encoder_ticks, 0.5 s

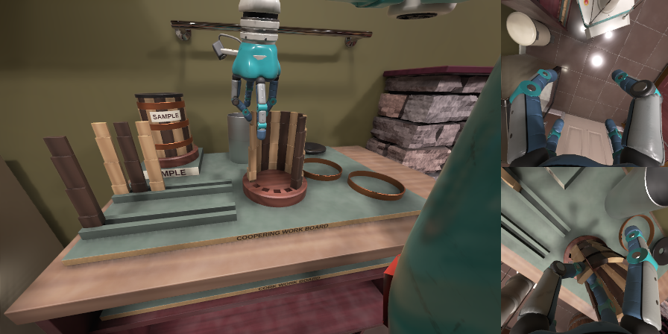R joints 73 84 -63 131 -95 89 10, 389 -335 197, 22 -14 -97, -58 -82 -1, 1, tips 0 -7 121, 76 0 122, 0 8 121, -75 0 122. L joints 82 100 -58 130 -65 94 -101, 312 360 282, 1 -1 -100, -89 -46 0, 102, tips 0 58 123, 58 0 123, 0 -58 123, -58 0 123. Torso joints 451. Base. Head -46 26. Camera 139 -65 255, 62 -65 -43, -72 -69 0
2883,3002,1333,3538,962,3063,2159,1,0,-7,121,76,0,122,0,8,121,-75,0,122,2979,3186,1387,3524,1311,3117,896,102,0,58,123,58,0,123,0,-58,123,-58,0,123,451,0,0,2048,1522,2341

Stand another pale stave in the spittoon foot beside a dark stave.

2855,2994,1315,3535,931,3042,2161,0,0,13,107,76,0,122,0,-20,99,-75,0,122,2981,3181,1387,3521,1310,3121,899,102,0,58,123,58,0,124,0,-58,124,-58,0,124,450,0,0,2048,1522,2341
